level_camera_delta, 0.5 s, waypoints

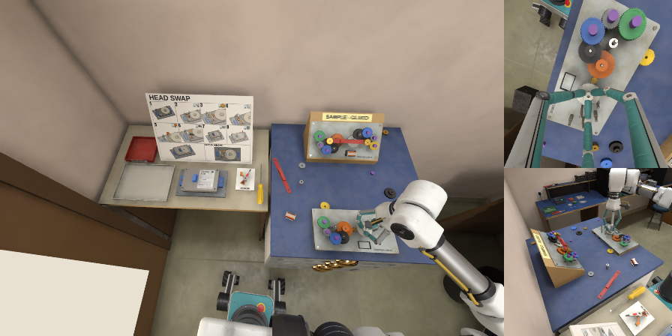R 397 779 175, 0 100 0, 18 0 98, 13, tips 0 -11 198, 10 7 199, -13 7 199. Base. Camera 829, -1 88 48, 100 1 0

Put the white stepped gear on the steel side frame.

R500507500500500500488t499505499i490496497m513494496 B500500500
